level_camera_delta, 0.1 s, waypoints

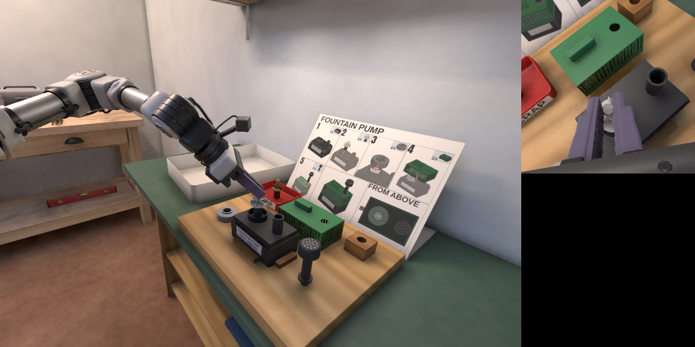R 4 250 490, 69 71 12, 17 1 -99, 11. Base. Camera 1259, 2 39 92, 100 -4 0

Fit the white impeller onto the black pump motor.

R500506500500500500489 B500500500
